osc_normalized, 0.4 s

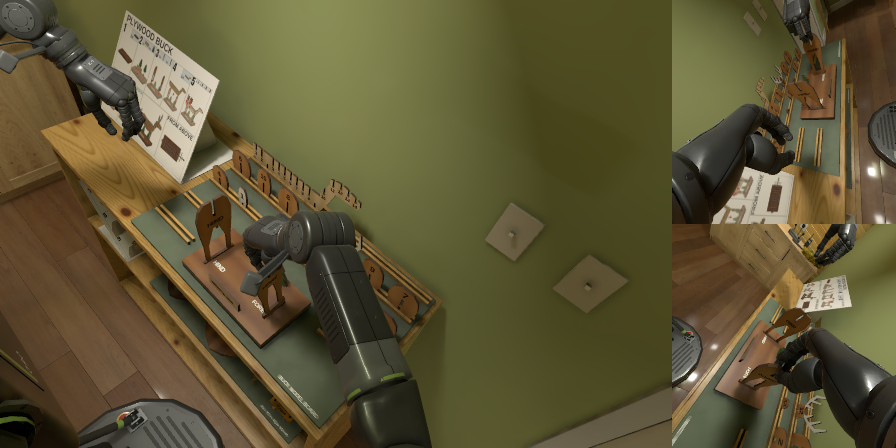R 411 -78 1089, 8 1 -100, 1 100 1, 1, tips 14 39 124, 23 54 125, 6 55 125, -10 43 56, -22 42 51. L 374 311 1153, 0 0 -100, -57 82 0, 14, tips 15 -32 124, 23 -61 126, 7 -62 126, -10 -40 66, -22 -39 60. Base. Camera 145 -382 1703, 54 36 -76, 68 -72 14

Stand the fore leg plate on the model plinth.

[0.040, -0.006, -0.006, -0.009, 0.075, -0.021, 0.99, 0.000, 0.000, 0.000, 0.000, 0.000, 0.000, 0.000, 0.000, 0.000, 0.000, 0.000, 0.000, 0.000, 0.000, 0.000, -0.002, -0.001, 0.001, 0.000, 0.000, 0.000, 0.69, 0.000, 0.000, 0.000, 0.000, 0.000, 0.000, 0.000, 0.000, 0.000, 0.000, 0.000, 0.000, 0.000, 0.000, 0.000, 0.000, 0.000, 0.000]
